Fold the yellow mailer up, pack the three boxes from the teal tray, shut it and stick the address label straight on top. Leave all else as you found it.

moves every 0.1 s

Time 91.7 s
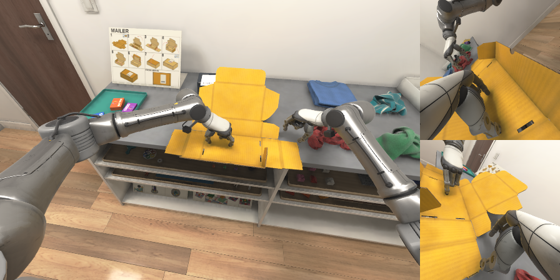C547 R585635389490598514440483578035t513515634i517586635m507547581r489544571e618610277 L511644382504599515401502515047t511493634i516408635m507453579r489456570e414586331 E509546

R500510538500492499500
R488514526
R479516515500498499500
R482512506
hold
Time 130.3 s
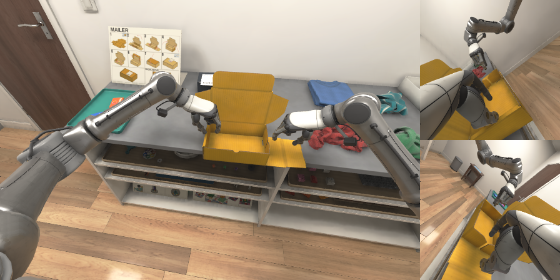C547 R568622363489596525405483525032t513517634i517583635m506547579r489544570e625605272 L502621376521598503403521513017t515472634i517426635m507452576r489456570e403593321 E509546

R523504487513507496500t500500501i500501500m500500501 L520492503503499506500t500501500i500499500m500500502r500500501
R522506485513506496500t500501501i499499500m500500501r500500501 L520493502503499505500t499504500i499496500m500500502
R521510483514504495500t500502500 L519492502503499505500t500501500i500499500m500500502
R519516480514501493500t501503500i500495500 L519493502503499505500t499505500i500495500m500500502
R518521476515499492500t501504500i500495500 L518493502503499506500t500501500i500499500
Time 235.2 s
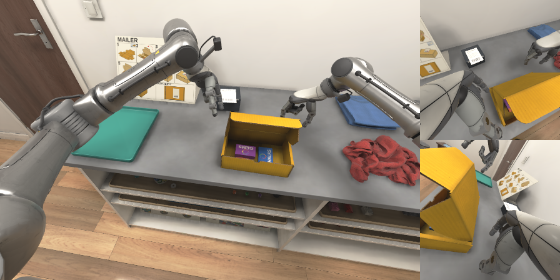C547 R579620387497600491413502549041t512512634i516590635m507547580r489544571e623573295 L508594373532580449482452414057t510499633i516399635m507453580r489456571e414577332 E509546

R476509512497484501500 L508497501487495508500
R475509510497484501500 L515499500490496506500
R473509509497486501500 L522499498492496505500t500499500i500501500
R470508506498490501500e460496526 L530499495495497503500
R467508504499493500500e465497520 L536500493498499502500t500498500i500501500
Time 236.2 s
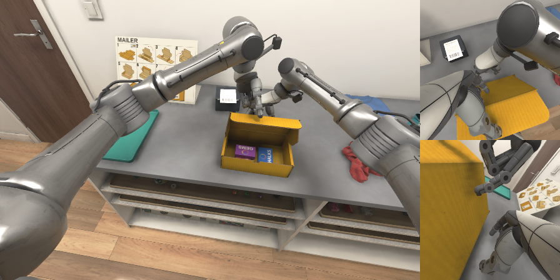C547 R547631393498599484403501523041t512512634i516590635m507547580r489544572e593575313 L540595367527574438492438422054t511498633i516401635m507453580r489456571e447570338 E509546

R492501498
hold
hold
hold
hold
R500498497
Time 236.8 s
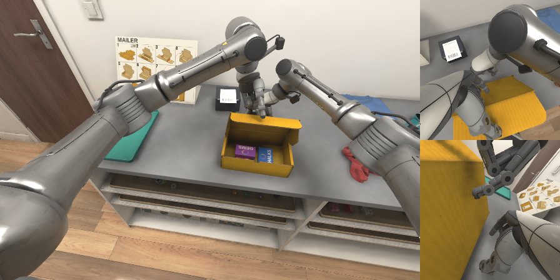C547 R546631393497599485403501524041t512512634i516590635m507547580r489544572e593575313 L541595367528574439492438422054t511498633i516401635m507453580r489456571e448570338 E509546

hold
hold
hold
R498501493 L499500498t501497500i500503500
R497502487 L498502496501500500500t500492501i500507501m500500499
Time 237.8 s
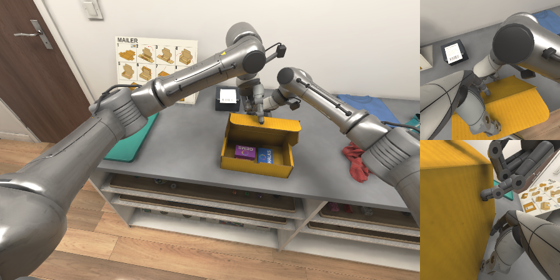C547 R545633387497599485403501525041t512512634i516590635m507547580r489544572e600579309 L540598365526581447491447416039t512487634i517412636m507453578r489456570e445573338 E509546

L498510488518502501500t499504500i499494500m500500502
L498511487519502501500t498509500r500500502
L498512488519502501500t499506500i500496500
L499513490519502501500t499504499
L499516492518501500500t500501499
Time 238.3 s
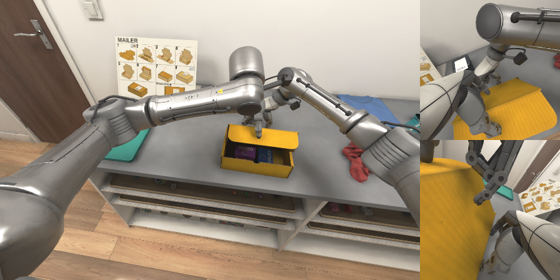C547 R545633387497599485403501524041t512512634i516590635m507547580r489544572e600579309 L539605361523594476488478403049t511495634i516407636m507453580r489457571e439579336 E509546

L499519496517501499500
L499521499515500499500t501496500e493514495
L500521502512500499500t501495501
L501521505508500499500t501494501
L501521505506500499500t501492501
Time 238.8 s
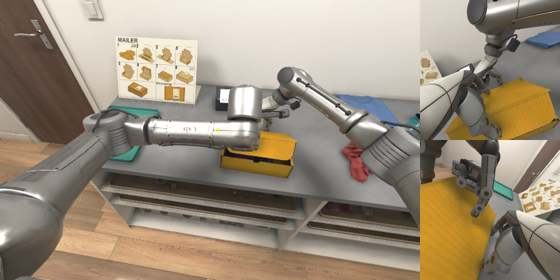C547 R545632387497599485403501524041t512511634i516590635m507547580r489544572e600579309 L540614362524597498487501401053t510499633i516407636m507453580r489456571e437585334 E509546

L500521504505500500500t502489501
L499520498505500500500t502487501
L498518494504500499500t503485501
L498511494503500499500t501490501i500503500
Rt500501500 L498508497t500491500i500509500m500500498r500500499
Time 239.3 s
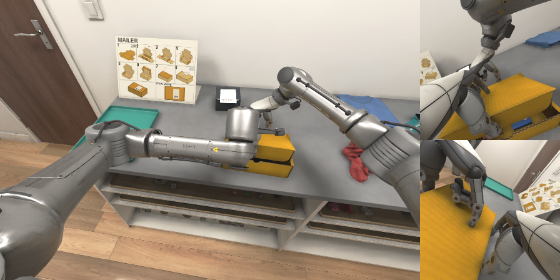C547 R545632387497599485403501524041t512511634i516590635m507547580r489544572e600579309 L540622361525597505487508401050t511495634i517403635m507453580r489456571e435592331 E509546

Lt500492500i500512500m500500497r500500497
Lt500491500i500513500m500500496
L499504500498499501500t500489500i500514500r500500497
L500505498500500505500t500487500i500516500m500500497r500499497
Rt500502500i500496500m500500499 L500507496502501510500t500487500
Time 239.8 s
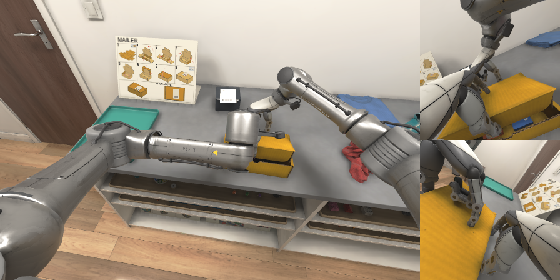C547 R545632387497599485403501524041t512511634i516590635m507547580r489544572e600579309 L539622361525597507487510401050t511494634i517404635m507453576r489456568e436592331 E509546

Rt500507500i501492500m500500497r500500497 L500507495503501512500t500491500i500512500m500500499r499500500e515490506
Rt500510500i501490500m500500496 L500507494503501512500t500498500i500505501m500500503r500501503e515490505
Rt500508500i500495500r500500497 L499507494502501511500t499506500i499497501m500500506r500501505e514493503
Rt500503500i500501500m500500497r500500497 L499508494501501509500t499503500i499500501e511496502
Rt499499500i500504500m500500497r500500497 L499508495500501506500t499504499i499499500
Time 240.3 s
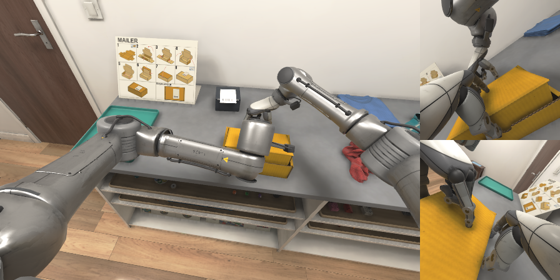C547 R545632387497599485403501524030t513518634i516581635m507547576r489544568e600579309 L539625359507599515483516403056t511498634i516399635m507453579r489457570e443588333 E509546

Rt499497500i500504500m500500497r500501497 L498509496499500504500t499503500i500498500
Ri500504500m500500499r500501499 L498510496498500502500t499507500i501495500
Rt499497500m500500501r500500501 L498513497t499507500
Ri500502500m500500502r500500502 L498512498498500501500t499502500
Rt499497500i500502500m500500503r500499502 L499511499t500499500
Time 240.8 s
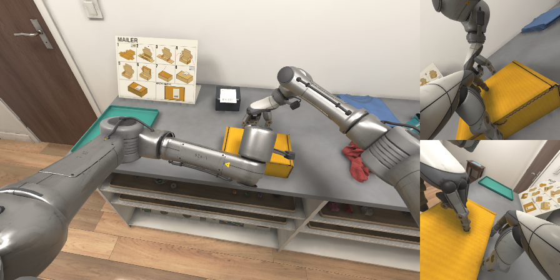C547 R545632387497599485403501524035t513516634i516587635m507547575r489544566e600579309 L539629357503599515481515403067t509506634i516393635m507453580r489457571e444589333 E509546

Rr500500502 L499507500
Rm500500502r500500502 L499506500t500498500
Lt500499500i500502501
Rm500500501 Li500503501
Rm500500501r500500501
Li501504501
Rm500500501
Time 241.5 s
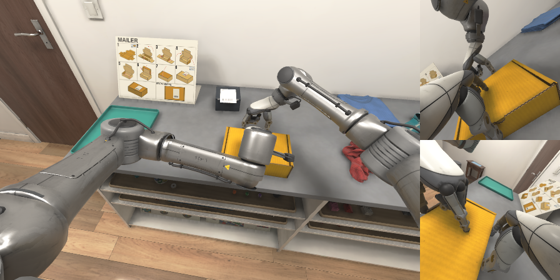C547 R545632387497599485403501524037t513515634i516588635m507547578r489544569e600579309 L539630357503599516481517403065t510503634i515392635m507453580r489457571e444590333 E509546

Li501505501
R500498500i500501500 L499502500
R501487505500501500500 L498487498i501505501
R502474510e493481509 L498471495t500499500e502485506
R502461507500501500500t500498500i500501500m500500502r500499502 L498463494t500497500e502479508
R501454500500501500500t500499500i500499500 L498466496t500489501i500509501m500500498r500500498
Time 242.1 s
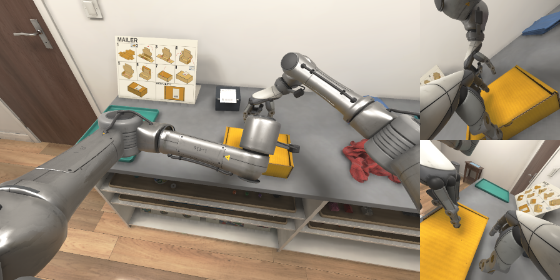C547 R546621390497599484403501526039t512513634i516589635m507547580r489543571e599573311 L538619355503599514481515403060t510501634i517397636m507453580r489457571e444585334 E509546

R504458494m500500501 L497474503502499500500t500499500i500499500m500501500r500500501
R509467491500501500500i500498500 L495481511504499500500t500499500i499501499r500500501
R515481487499502500500t500503500i500498500 L493487521506499499500t500499499i499499499m500500501
R520491485498502500500i500496500 L491492527508498499500i500502499
R524496483498502500500i500496500 L489494529509498499500t500497500i500504500
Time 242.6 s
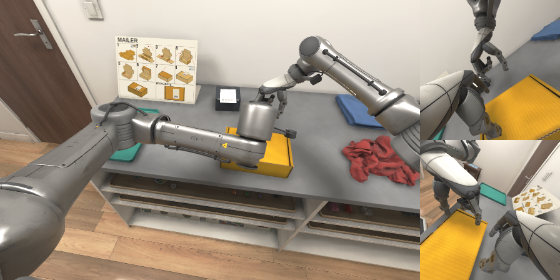C547 R553609384497599484404502528035t513515634i516585635m507547580r489543572e608568307 L535611365503597524484524404052t511496634i516401635m507453580r489457572e441580336 E509546

R524496482498502500500i500496500 L490494529510498499500t501495500i501504500e488493502
R524497481498502500500t500502500i500496500 L490494529510498498500t501495500i500505500
R524497482499502500500t501503500i500496500 L489494529510498498500i500504500
R524498482499502500500i500496500e520497485 L489494529510498499500t501496500i500505500
R524497483498502499500t501504500i500496500e518495485 L489495529510498499500t501496500i500505500
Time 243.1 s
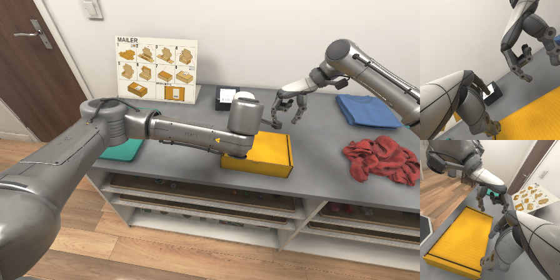C547 R565608376496598483405502532030t513518634i516580635m507547580r489543572e621568298 L530608380504592539487539409044t512491634i516407635m507453580r489457572e436577337 E509546

R524497482498502499500t501504500i500496500 L490494529510499498500t501496500i500505500
R523497482498502500500t501505500i500495500 L490494529510499498500t501496500i500505500
R523497482498502500500t501504500i500496500 L489494529510498499500i500505500e494497500
R522498484498502500500t501504500 L489495529510498499500t500497500i500505500e496498500
R514498490t501504500 L490494530510498498500i500504500e496499500
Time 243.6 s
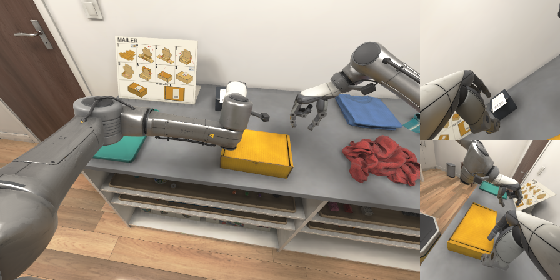C547 R578607367496598480407504536020t514524634i517574635m507547580r489543572e630566289 L525605398504583555491556417034t513485634i516416636m507453580r489457572e432576337 E509546

Ri500497500 L490494530509498498500t501497500i500505500e498500500
Rt501510498i501489498m500500498r500501498 L489494530509499498500i500504500e499500500
R498498499t500502500i499500500m500501500r500501500 L489496529510499498500t501496500i500505500e499502499
Ri499503500m500500501 L490501526511498499500i500504500
Rr500500501 L492508522513498499500t501496501i500505500
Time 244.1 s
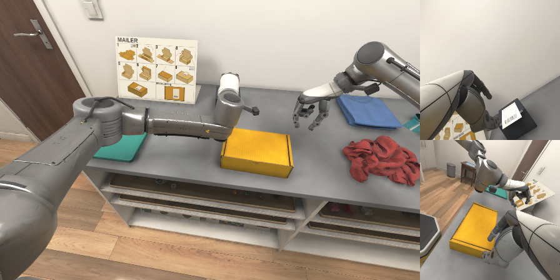C547 R579607366496598479407504535015t515529634i516572635m507547580r489544571e631566288 L521604414504572569495569428026t514480634i516423636m507453580r489457572e432577336 E509546

L494520516515499498500
Rt500499500 L496532511517500498500t501496500i500504500e511527492
L498541508519500499500t501495500e518532489
L499543504518501499500t501495500e523532489
L500529501512501499500t501495500
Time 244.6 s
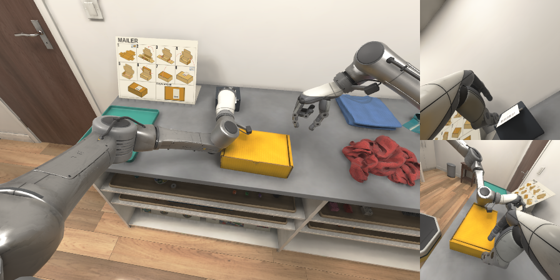C547 R579607367496598480407504535016t515528634i516573635m507547581r489544571e631566289 L520616420504552585497585448017t515474634i517427636m507453580r489457572e437589333 E509546

L501501500500500499500t500495499i500506499m500500499r500500499
Lt501490497i501512497m500500496r500500497
Lt501487497i502514496r500500497
Lt500490497i501509497m500500496r500500497
L499502500t500494499m500500497r500500497
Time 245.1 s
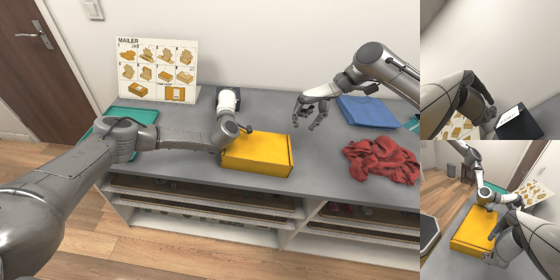C547 R579607367496598479407504535016t515528634i516573635m507547581r489544571e631566289 L521615421505552585498585448000t517460631i518441632m507453575r489457568e438589334 E509546

L500499501500500500500t499497499m500500497r500500497
L500495500t499498500i500499500m500500497r500500497
L500492499t499498500m500500497r500499497
L500490498t499499500m500500497r500499497
L499492498t499499500m500500497r500499497
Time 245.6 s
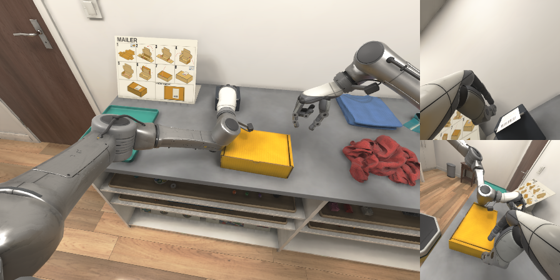C547 R579607366496598479407504535016t515528634i516573635m507547581r489544571e631566288 L521613420505552585498585448000t518457631i518441632m507453571r489456563e437588333 E509546

Lt499500500m500500497
Lt499500500m500499498r500499498
Lt499500500m500499498r500499499
L499499499t498513503i498488504m500501508r500501507
Lt497514503i498487504
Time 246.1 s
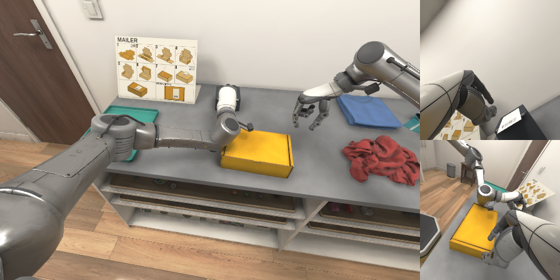C547 R579607366496598479407504535016t515528634i516573635m507547581r489544571e631566288 L521613420505552585498585448003t516464633i517434634m507453573r489456565e437587333 E509546

hold
R491503497502500500500t500498500i500503500 L499497499m499500503r500501505
R478512495504499500500 L499494499m499500502
R468519493506498500500t499497500i500504500 L499491499m500500502
R464520492507497500500t500497500i500503500 L498490499m500500502
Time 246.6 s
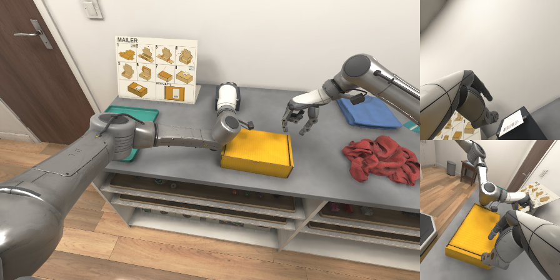C547 R570613365496599485406502534021t514525634i516577635m507547581r489544571e631570287 L521610420505552585498585448014t515471634i516428636m507454578r489457571e437587333 E509546

R465520492507498500500t500496500i500503500 L498492499m500499502
R468519492506498500500t499496500i500503500 L499495499
R476518494505498500500
R485517496
R493516498502500500500
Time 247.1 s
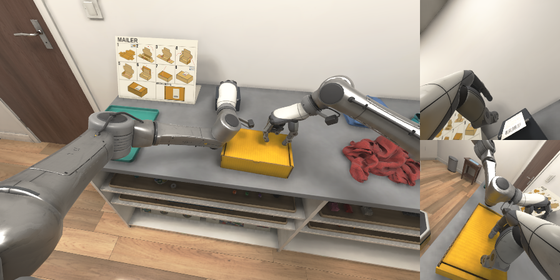C547 R558622363497600493405500531026t514521634i516580635m507547581r489544571e629578287 L521609420505552585498585448015t515471634i516428636m507453580r489457572e437586334 E509546

R497514499
R505510496
R515505492500499500500
R523500490500498500500
R525499489500498500500
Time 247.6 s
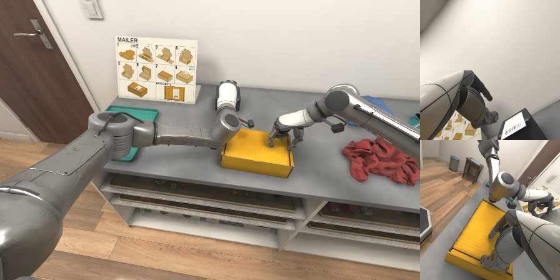C547 R564626360497600494404499529025t514522634i516580635m507547581r489544571e632580283 L521609420505552585498585448015t515471634i516428636m507453580r489457572e436586334 E509546

R525499489e511495488
R525499489500498500500e511493488
R525499488
R525500488499498500500t499496500
R525500489t499495500
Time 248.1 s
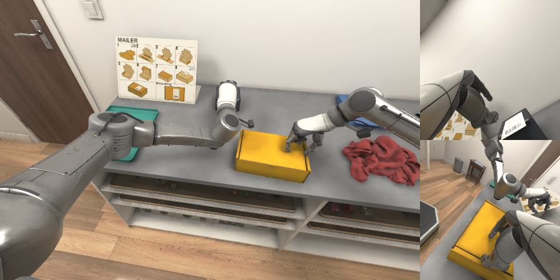C547 R577626355497600494404499527025t514523634i516580635m507547581r489544571e638576275 L521609420505552585498585448015t515471634i516428636m507453580r489457572e436586334 E509546

R525500489500498500500
R520499491t499496501
R509499495t499496501
hold
hold
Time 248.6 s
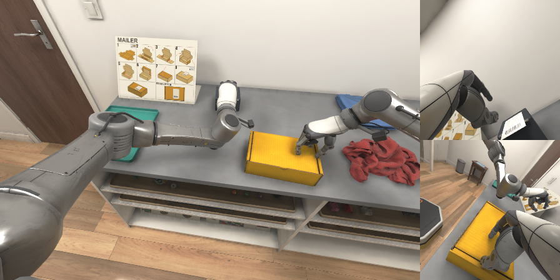C547 R584626352497600494403499525028t513519634i516580635m507547581r489544571e641575270 L521609420505552585498585448015t515471634i516428636m507453580r489457572e436586334 E509546

hold
Rt500499500
hold
R499500500
hold
Rt500499500
R499499499t500500499
Rt500501500
R500492499 L498501499
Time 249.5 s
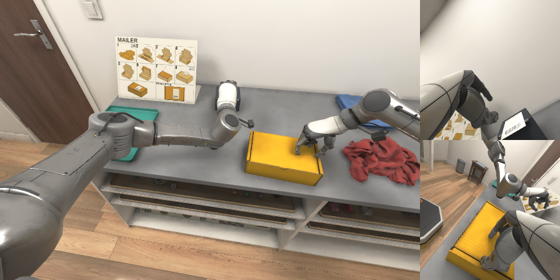C547 R584626352497600494403499525028t514520634i516580635m507547581r489544571e641575270 L521609420505552585498585448015t515471634i516428636m507453580r489457572e436586334 E509546

R501480500 L498507501498500500500
R506473502498502500500t501503500i500498500 L497512502497500500500
R514473505496504500500t500504499i500497500m500500499 L498514503497500500500
R522476508494506500500t501513498i501488498m500500497r500500498 L497514503498501500500
R526478510493507500500t501502500i500499500m500501500r500499500 L498513503498501501500e504502500
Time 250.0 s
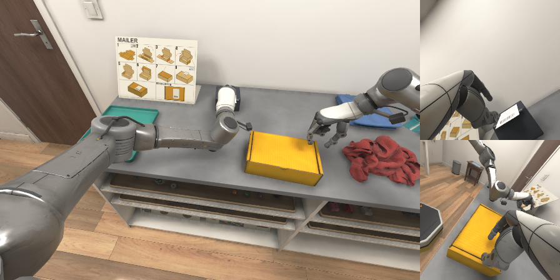C547 R591614355496599488405500531016t515528633i517573634m507547579r489544570e642569272 L520616422505556583497583444015t515471634i516428636m507453580r489457572e437588333 E509546

R527479511493507500500t500502501i499498501m500500501 L497513503497500501500e504501500
R527479511493507499500t500503500i500496500m500500501r500499500 L498513503497500500500
R521483508495506499500t501516496i502483496m500500497r500500497 L498510501498500500500
R510491503t500501500i500499500m500500501r500501500 L498504500499500500500
Rt499495501i499506501m500500501 L499500499
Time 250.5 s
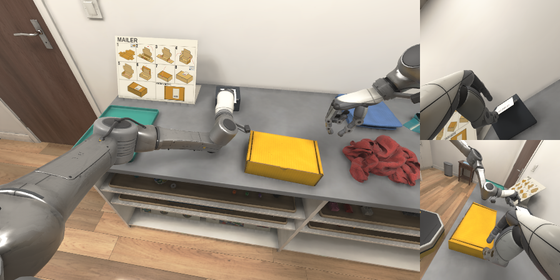C547 R601607358495598480408503540003t516537632i518565633m507547578r489543569e640564275 L519621423505559581497581441015t515471634i516428636m507453580r489457572e438589332 E509546

Rr500500502
hold
L499501502t500499500
L500506508
L501509512t500499500i500501500
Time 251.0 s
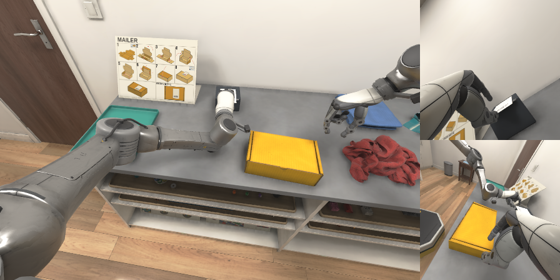C547 R601607358495598480408504540016t515528634i516574635m507547580r489543571e641564275 L520623426505559581497581441014t515471634i516428636m507453580r489457572e439590332 E509546

L500510514
L500510514t500499500i500503500
L500510514t500494499i500507499m500500499r500499499
L501507510t500499500i500501500m500500501r500499500
Lm500500501
